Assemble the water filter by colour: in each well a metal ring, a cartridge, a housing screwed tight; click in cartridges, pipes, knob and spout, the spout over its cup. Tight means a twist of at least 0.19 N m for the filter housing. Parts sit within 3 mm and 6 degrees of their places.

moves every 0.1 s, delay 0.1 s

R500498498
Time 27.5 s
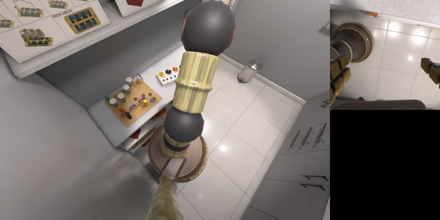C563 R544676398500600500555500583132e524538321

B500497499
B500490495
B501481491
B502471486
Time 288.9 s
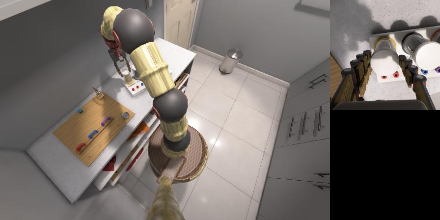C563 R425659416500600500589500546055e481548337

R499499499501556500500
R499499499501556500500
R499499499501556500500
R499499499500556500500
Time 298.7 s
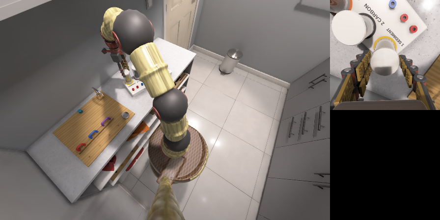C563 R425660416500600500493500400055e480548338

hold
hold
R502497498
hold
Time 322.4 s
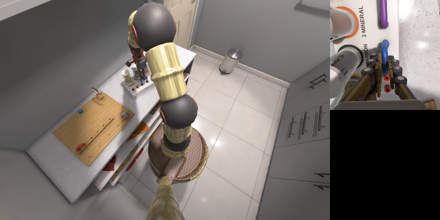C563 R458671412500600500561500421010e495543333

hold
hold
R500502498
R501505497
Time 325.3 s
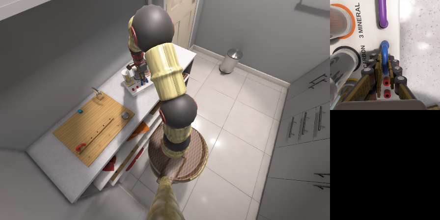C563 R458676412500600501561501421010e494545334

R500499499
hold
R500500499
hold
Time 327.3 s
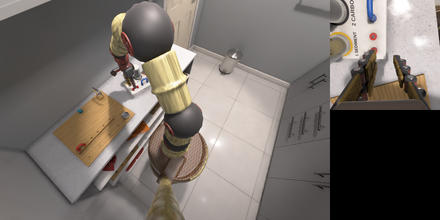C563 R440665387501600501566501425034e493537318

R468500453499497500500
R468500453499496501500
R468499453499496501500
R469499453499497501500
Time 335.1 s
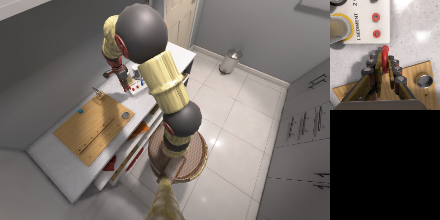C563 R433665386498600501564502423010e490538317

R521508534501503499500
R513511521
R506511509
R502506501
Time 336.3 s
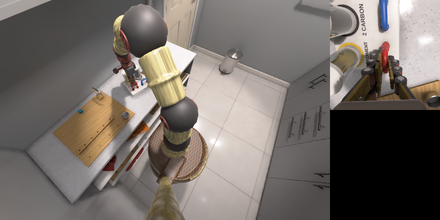C563 R441671398499600502561502421010e490541326

R500498499
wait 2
R501502498501500501500
R501505498
R501506498501500501500
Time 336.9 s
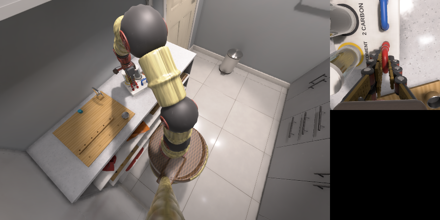C563 R441672398498600502561503421010e490541326

R500504499
R500503499
R500503499
hold
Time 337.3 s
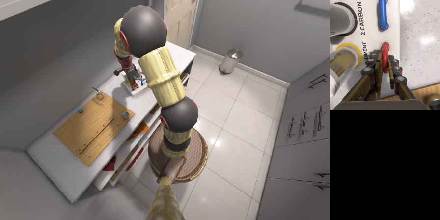C563 R441674398498600503561504421010e489542326

hold
R501498499
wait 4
R501498499
hold
hold
R501501499
R500505499501501500500
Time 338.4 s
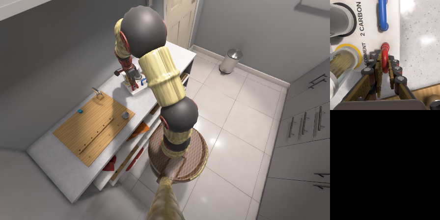C563 R441675398498600503561504421010e489542327

R500508498
R501508498
R501512498
R501515498
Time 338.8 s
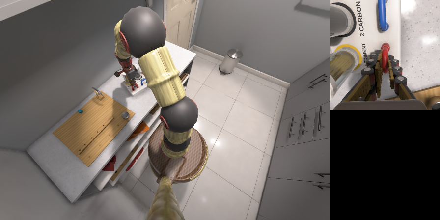C563 R440676399497600504560505420010e489543327

R501518498
R501521498
hold
R501520498
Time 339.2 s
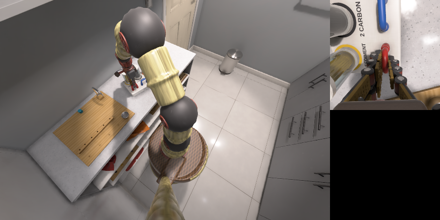C563 R439676400496600505560506420010e487543329

R501515498
R501508498
R501502498
R501497498
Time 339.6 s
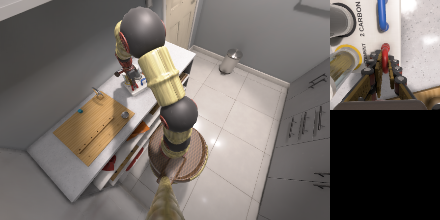C563 R440676399497600505560506420010e488543328

R501496498
hold
hold
R501497499500500499518
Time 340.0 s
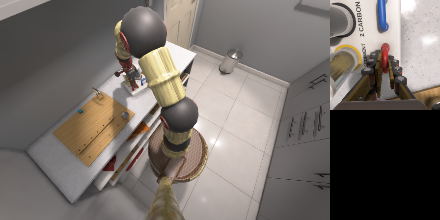C563 R441676398497600504560505420010e489543326

R501499499
hold
hold
hold
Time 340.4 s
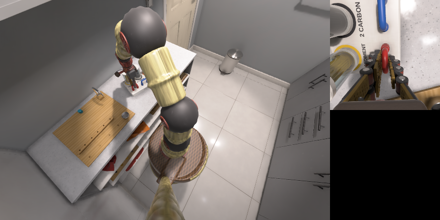C563 R441676398498600504560505420016e489543327

hold
hold
hold
R500491499
R500483499
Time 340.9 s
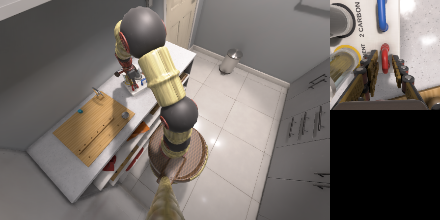C563 R441676398498600504560504420028e489543327

R499474499
R498471497500500500518
R492474495500499500500
R487481492500497500500
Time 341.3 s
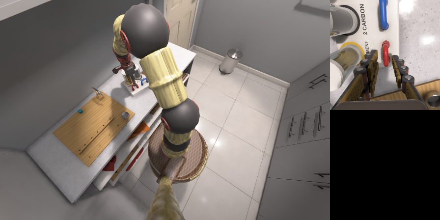C563 R440668398498600504560505420028e491540323

R480484489499492500500
R474484486499488500500
R465482481499484500500
R457480477500482500500
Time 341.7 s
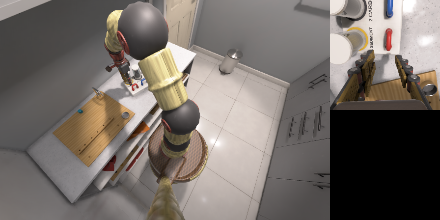C563 R433661394498600503568504427046e490538320

R452478475500481500500
R452479475499481500500
R454481477499481500500
R458483478499482500500
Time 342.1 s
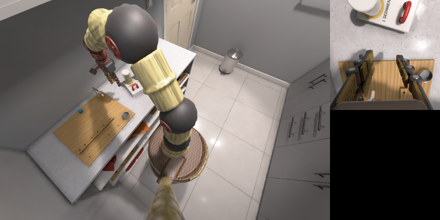C563 R414653384498600503585503448046e484538317

R466487481499485500500
R471490485499488500500
R469492484499489500500
R463493481499487500500
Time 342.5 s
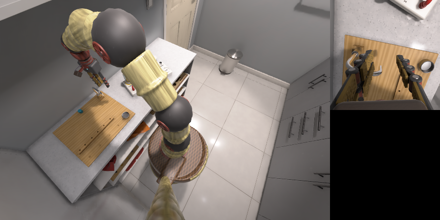C563 R398647376499600502595502468046e478539316

R456497478499485500500
R453504476499483500500
R456511477500484500500
R461516480500485501500
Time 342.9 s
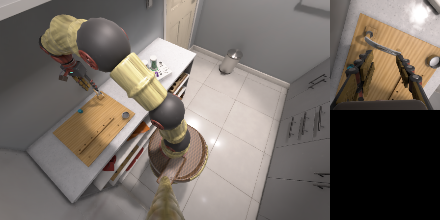C563 R381647367500600500599500488046e467544316

R463521481500485501500
R462527480499483501500
R460532480499483500500
R460534480500484500500
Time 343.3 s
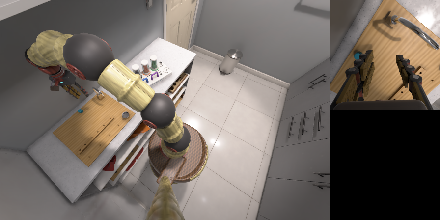C563 R364656359500600500599500511046e454552316

R464532482500485500500
R470529484500485501500
R477525489500489501500
R484521492500494501500
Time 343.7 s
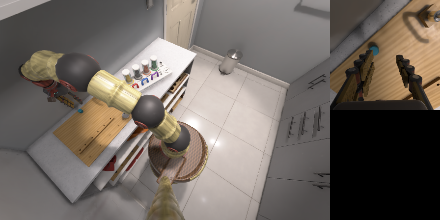C563 R349670351502600500594498533046e441564316

R491517496
R497514498
R501508499500500501500
R501501500
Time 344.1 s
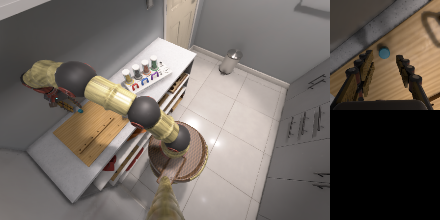C563 R344678348502600500592498539046e436570316

hold
hold
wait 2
R503498501
hold
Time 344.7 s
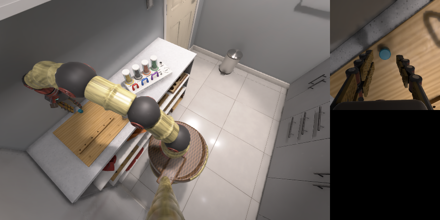C563 R343679348501600500592499539046e435570316

hold
R502498501
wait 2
R501503500
R500510501500500501500
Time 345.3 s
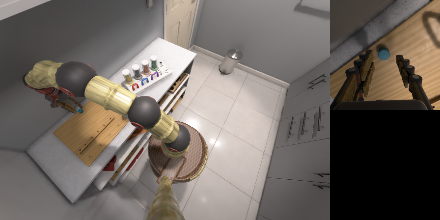C563 R344679349501600500592499539046e436570316

R500517501
R501520501500500501471
R502517500
R502511500
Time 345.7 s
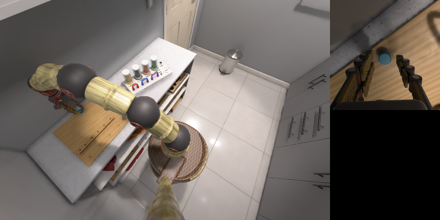C563 R343686349500600500592500539046e434573317

R501504500
hold
hold
hold
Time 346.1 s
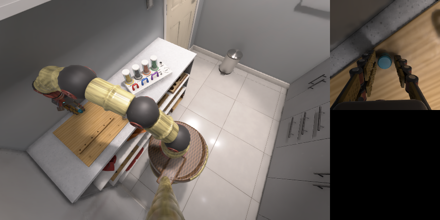C563 R343690349500600500592500539033e433574317

hold
R502496500
R502491500
R502485500
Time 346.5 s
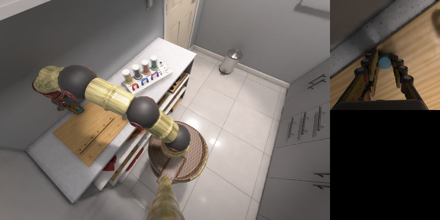C563 R343689349500600500592500539026e434574317

R501482500
R501484500
R501490500
hold
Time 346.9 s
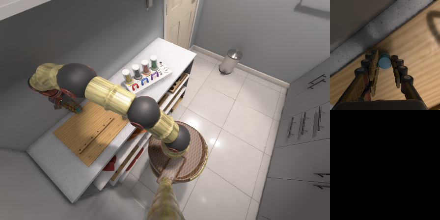C563 R343684349500600500592500539025e435571316

R502498501
hold
hold
hold
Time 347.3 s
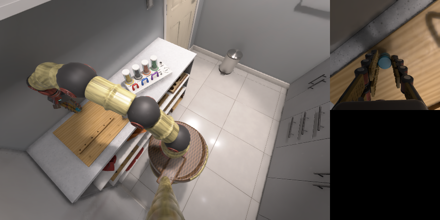C563 R343683349500600500592500539025e435571316

R504492501
R507484503500499500500
R515473508500496500500
R523467512499492500500
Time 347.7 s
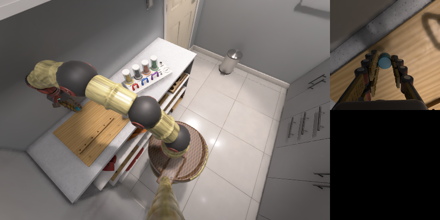C563 R345679350500600500592500540025e437569316

R530462517499489500500
R534460519500488500500
R536459521500487499500
R537460521500487499500
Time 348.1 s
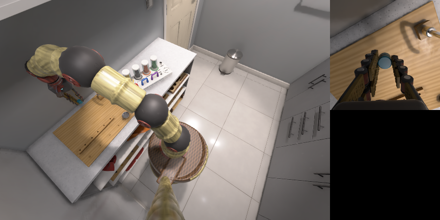C563 R357664357499600500584501553025e447559317

R538462522500486499500
R540465523500485499500
R543470525500485499500
R545477526500486499500
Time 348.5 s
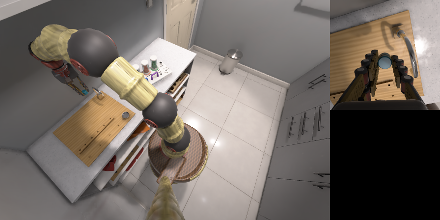C563 R372649366499600500572501570025e459549318

R546486526500487499500
R544494525501488499500
R537498522501489499500
R532500519500490500500
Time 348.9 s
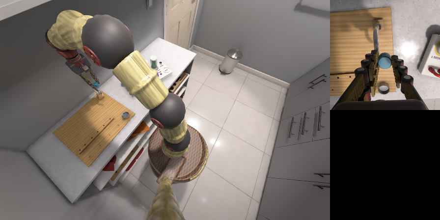C563 R390645377500600500558500582025e470543319

R533501519500488500500
R539502522500485500500
R546503525500483499500
R549504528501482500500
